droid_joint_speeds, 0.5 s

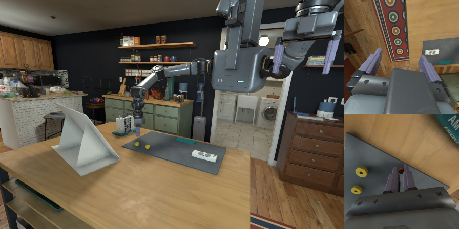R joints 78 55 -107 78 -62 -1 -34, 493 -432 44, 0 -1 -100, -54 -84 0, 14. L joints 141 32 -143 76 -83 45 116, 542 373 470, 0 0 -100, 0 -100 0, 94. Torso joints 776. Base. Camera 1086 425 432, -72 -66 -23, -68 73 5

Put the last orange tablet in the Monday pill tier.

[0.00, -0.11, 0.06, 0.51, -0.11, -0.26, 0.81, 0.87, 0.00, 0.00, 0.00, 0.00, 0.00, 0.00, 0.00, 0.00, -0.001, 0.000, 0.000, 0.000]
